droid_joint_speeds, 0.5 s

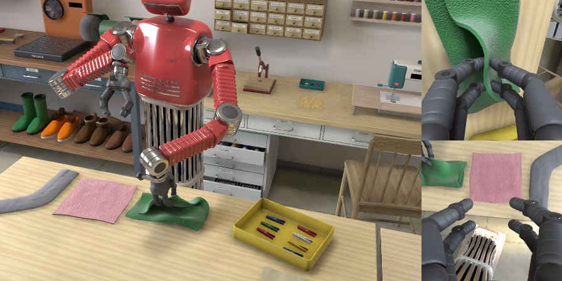R joints 62 21 -64 141 44 -115 163, 380 -20 281, 54 19 -82, 34 -94 0, 49, tips 18 -33 146, 18 32 147, -18 33 147, -18 -33 147. L joints 61 36 -65 63 80 -105 35, 512 311 74, -39 -8 -92, -90 -17 40, 0, tips 18 4 147, 18 -12 147, -18 -7 148, -18 3 145. Torso joints 558. Camera 1613 1100 1074, -76 -43 -49, -50 87 2

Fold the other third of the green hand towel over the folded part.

[0.00, 0.00, 0.00, 0.00, 0.00, 0.00, 0.00, 0.61, 0.000, 0.000, 0.000, 0.000, 0.000, 0.000, 0.000, 0.000, 0.000, 0.000, 0.000, 0.000, 0.08, -0.23, -0.04, -0.54, -0.06, 0.01, -0.29, 1.00, 0.000, 0.000, 0.000, 0.000, 0.000, 0.000, 0.000, 0.001, -0.002, 0.000, 0.000, 0.000, 0.000]
